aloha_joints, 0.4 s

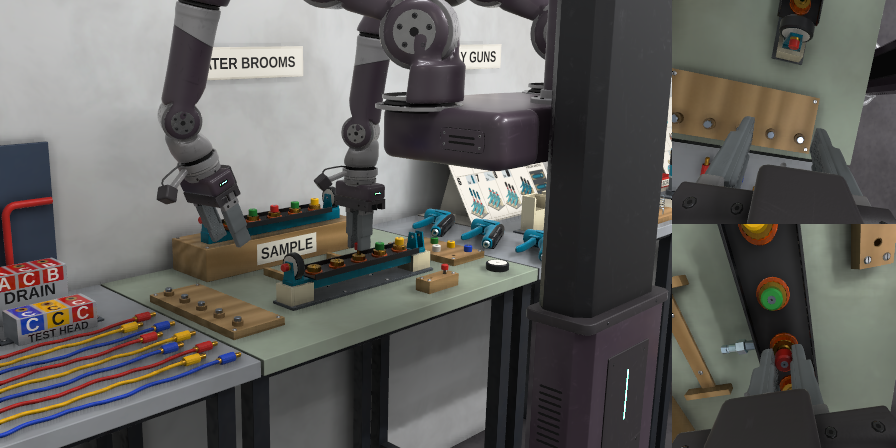R joints -30 55 29 88 -1 8 120, 384 -6 891, 1 0 -100, -100 0 -1, 17. L joints 31 59 4 103 -145 -32 27, 385 309 959, -4 -38 -92, -100 -2 5, 60. Torso joints 880. Base. Camera -739 1107 1298, 71 -66 -23, -68 -73 0
[0.549, 1.036, 0.075, 1.802, -2.535, -0.556, 0.476, 0.63, -0.515, 0.959, 0.499, 1.529, -0.013, 0.145, 2.096, 0.19, 0.880, 0.000, 0.000, 0.000]

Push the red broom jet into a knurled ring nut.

[0.549, 1.037, 0.075, 1.802, -2.536, -0.556, 0.478, 0.63, -0.516, 0.992, 0.500, 1.503, -0.016, 0.136, 2.100, 0.00, 0.880, 0.000, 0.000, 0.000]
